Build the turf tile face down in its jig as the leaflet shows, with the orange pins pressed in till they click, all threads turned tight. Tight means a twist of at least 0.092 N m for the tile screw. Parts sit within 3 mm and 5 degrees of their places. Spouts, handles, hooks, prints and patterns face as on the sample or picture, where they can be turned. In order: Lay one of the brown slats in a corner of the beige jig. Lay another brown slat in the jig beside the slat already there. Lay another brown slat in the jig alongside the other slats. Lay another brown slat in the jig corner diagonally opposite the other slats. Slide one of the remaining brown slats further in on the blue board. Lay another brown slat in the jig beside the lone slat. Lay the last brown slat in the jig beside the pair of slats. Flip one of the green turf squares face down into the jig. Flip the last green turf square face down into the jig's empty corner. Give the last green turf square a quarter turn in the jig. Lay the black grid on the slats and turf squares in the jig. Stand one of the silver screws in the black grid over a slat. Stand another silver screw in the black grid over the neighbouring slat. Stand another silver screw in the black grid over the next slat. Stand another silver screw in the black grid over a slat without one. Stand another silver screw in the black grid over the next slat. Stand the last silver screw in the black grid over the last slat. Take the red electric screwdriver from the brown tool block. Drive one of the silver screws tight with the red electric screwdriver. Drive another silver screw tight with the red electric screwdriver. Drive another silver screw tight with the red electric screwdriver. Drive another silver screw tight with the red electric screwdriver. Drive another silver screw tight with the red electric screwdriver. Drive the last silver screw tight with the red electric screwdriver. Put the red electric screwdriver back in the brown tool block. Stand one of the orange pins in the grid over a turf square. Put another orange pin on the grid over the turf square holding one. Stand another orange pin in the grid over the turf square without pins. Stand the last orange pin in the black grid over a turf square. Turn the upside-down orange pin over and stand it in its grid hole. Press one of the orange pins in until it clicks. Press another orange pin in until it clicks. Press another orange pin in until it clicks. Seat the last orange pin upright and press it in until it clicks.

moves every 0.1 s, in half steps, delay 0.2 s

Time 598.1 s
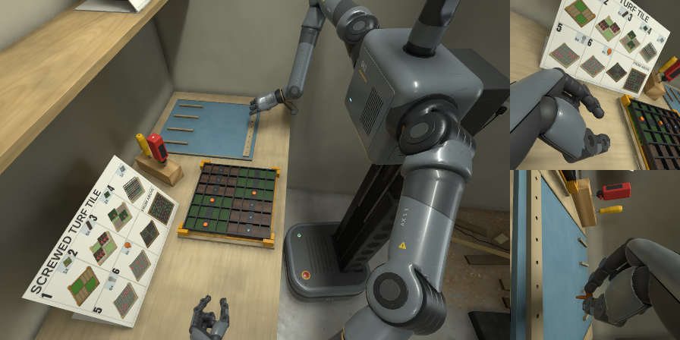C551 R499694497439567541427473437000t517536623i524557624m506545563r486543556e561581519 L476680288512540591598482495011t517473623i525435625m506456575r487460567e562612276

R500518500
hold
hold
hold
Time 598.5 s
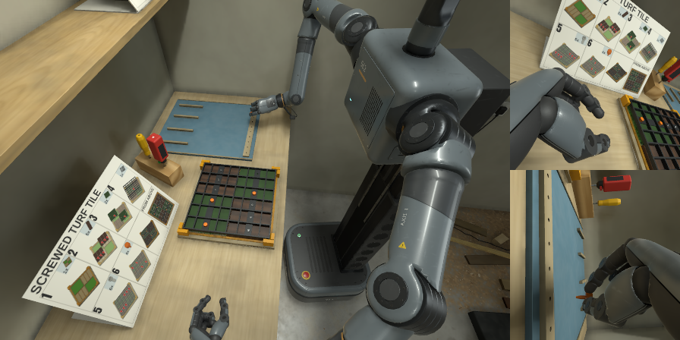C551 R499699501436563544428470438000t517536623i524557624m506545563r486543556e557588518 L476680288512540591598482495011t517473623i525435625m506456575r487460567e562612276

R502508501
R502518501
R500524500t502510497
R500526500
